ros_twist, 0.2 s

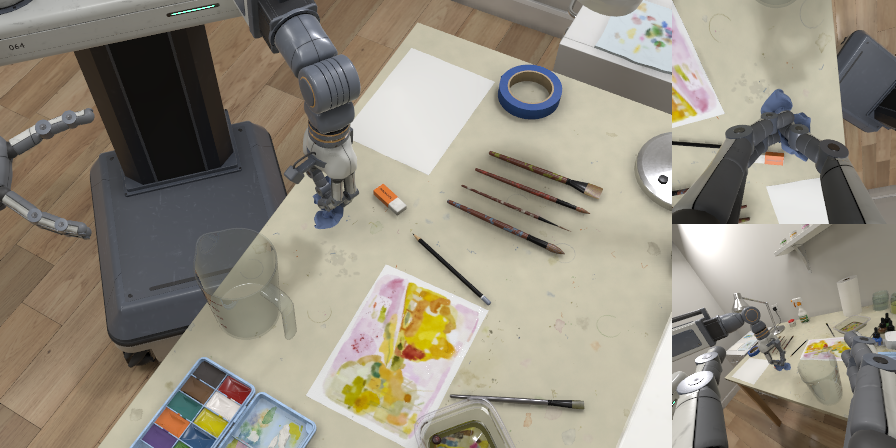R 529 -64 333, 21 97 -9, 90 -23 -37, 126, tips 0 -75 146, 12 74 147, -12 74 147. L 482 259 92, 3 -6 -100, -88 -47 0, 0, tips 0 3 146, 12 3 145, -12 -7 148. Camera 1234 122 1147, -55 11 -83, 25 97 -4

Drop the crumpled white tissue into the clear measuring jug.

right_twist: {linear: {x: 0.000, y: 0.000, z: 0.000}, angular: {x: 0.00, y: 0.00, z: 0.00}}
right_gripper: {position: 0.126}
right_thumb: {thumb_x: 0.000, thumb_y: 0.000, thumb_z: 0.000}
right_index: {index_x: 0.000, index_y: 0.000, index_z: 0.000}
right_middle: {middle_x: 0.000, middle_y: 0.000, middle_z: 0.000}
left_twist: {linear: {x: 0.002, y: -0.007, z: 0.045}, angular: {x: -0.11, y: -0.07, z: 0.00}}
left_gripper: {position: 0.000}
left_thumb: {thumb_x: 0.000, thumb_y: 0.000, thumb_z: 0.000}
left_index: {index_x: 0.000, index_y: 0.000, index_z: 0.000}
left_middle: {middle_x: 0.000, middle_y: 0.000, middle_z: 0.000}
